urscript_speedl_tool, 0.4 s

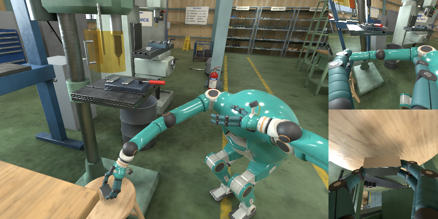R -255 749 605, -46 82 -35, 60 0 -80, 63, tips 0 -42 145, 12 38 146, -12 38 146. L 263 340 669, -66 10 75, 75 -6 66, 126, tips 0 75 145, 12 -74 147, -12 -74 147. Camera 1241, 1 44 90, 100 -3 0

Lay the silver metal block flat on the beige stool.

speedl(in_tool([0.019, -0.003, 0.048, 0.00, 0.00, 0.00]), a=5) # right
rq_move(157) # right
set_thumb([0.000, 0.000, 0.000]) # right
set_index([0.000, 0.000, 0.000]) # right
set_middle([0.000, 0.000, 0.000]) # right
speedl(in_tool([0.000, 0.001, -0.001, 0.00, 0.00, 0.00]), a=5) # left
rq_move(0) # left
set_thumb([0.000, 0.000, 0.000]) # left
set_index([0.000, 0.000, 0.000]) # left
set_middle([0.000, 0.000, 0.000]) # left
